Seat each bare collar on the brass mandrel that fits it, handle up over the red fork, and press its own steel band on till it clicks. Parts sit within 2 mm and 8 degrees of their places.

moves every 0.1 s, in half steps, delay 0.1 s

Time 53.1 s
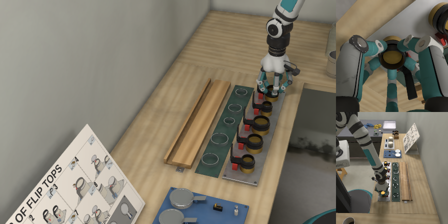C537 R586751607500600500407500537040t500473647i526492647m517523647r483523646l474492647e616596575

Ri501500500m500501500
Rt500499500m500501500r499501500l499500500
Ri501500500m501501500
Rt500497500i503499500m502502500r498502500l497499500
Rt500492499i507498499m504505499r496505499l494498499
Ri505498500r497505500
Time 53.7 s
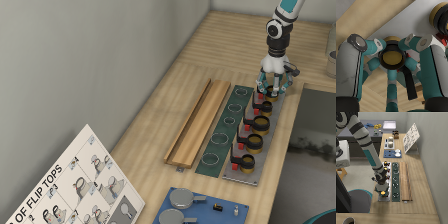C537 R586751607500600500407500537047t500470647i529491647m519526647r481525647l471491647e616596575

Rt500496500m502502500r498503500l497498500
Rr500500501
Rt500501500r500499500
hold
Rm499500500
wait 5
R501498497
hold
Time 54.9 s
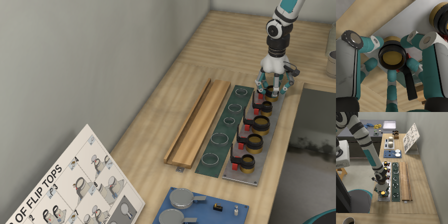C537 R586751607500600500407500537054t500465647i534489647m520529647r479528647l467489647e616596575

hold
hold
R504476498t500499500i501499500m501501500r499501500l499500500
R502452499500502500500t500501500i499500500m499499500r501500500l501501500
R496434502500506500500t500501500m500499500
R487432505500514500500l501500500
